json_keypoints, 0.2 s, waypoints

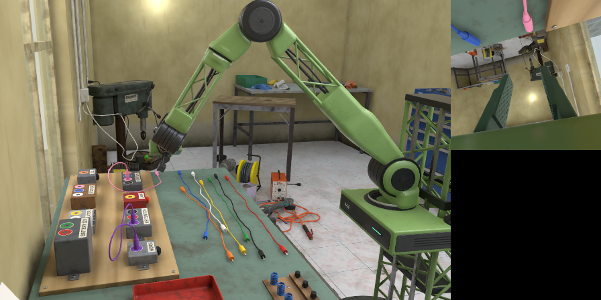R 842 -305 929, 8 -86 -50, 100 9 1, 44. Base. Camera 882 1216 1374, -18 -95 -27, -98 18 2
{"arm": {"points": [832.7, -202.0, 988.8, 810.4, -308.2, 928.4, 874.4, -302.4, 928.8]}, "base": [0.0, 0.0, 0.000]}

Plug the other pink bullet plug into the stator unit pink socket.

{"arm": {"points": [832.8, -202.1, 989.3, 823.4, -307.0, 928.7, 861.5, -303.7, 929.0]}, "base": [0.0, 0.1, 0.000]}
